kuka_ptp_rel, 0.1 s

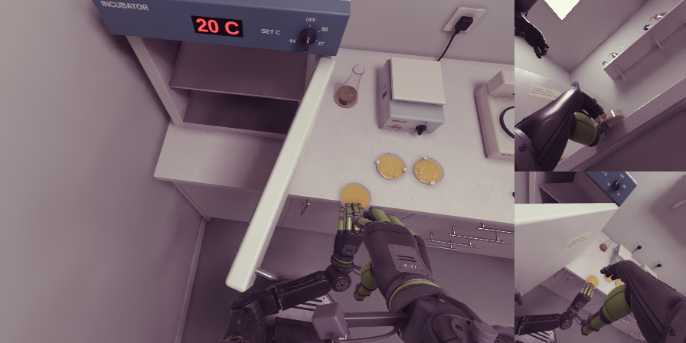R joints 150 10 -81 91 113 -102 85, 292 44 1259, 0 0 -100, 100 0 0, 96, tips 15 -12 123, 21 106 124, 4 106 125, -13 107 122, -28 104 102. L joints 16 4 -63 94 69 63 -82, 467 -56 920, 100 0 0, 0 4 -100, 10, tips 16 -34 123, 21 -60 126, 4 -59 125, -13 -57 122, -27 -56 109. Torso joints 341. Camera 233 199 1716, 37 6 -93, 14 -99 -1

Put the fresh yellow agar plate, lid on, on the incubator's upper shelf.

L: PTP_REL {A1 -0.13, A2 -0.27, A3 0.01, A4 -0.24, A5 -0.31, A6 0.56, A7 0.09}
L: GRIP(0.0)
